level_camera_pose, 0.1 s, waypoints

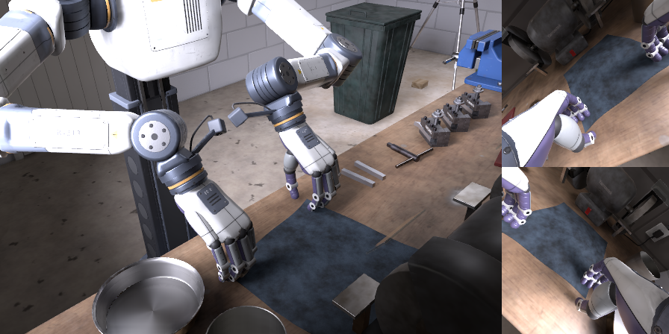R -57 474 500, -4 100 4, 80 5 -60, 28, tips 15 26 124, 21 68 126, 4 68 125, -12 69 122, -27 71 109. L 77 474 651, -4 100 4, -69 -6 72, 28, tips 15 -25 124, 21 -68 125, 4 -68 125, -12 -69 122, -28 -71 109. Base. Camera 1371, -3 52 85, 100 5 0
R486619375496600504580505440028t500500500i500500500m500500500r500500500l500500500 L519619413496600504431494572028t500500500i500500500m500500500r500500500l500500500 B500500500

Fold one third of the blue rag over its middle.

R485619376496600504580506440027m500499500 Lm500501500
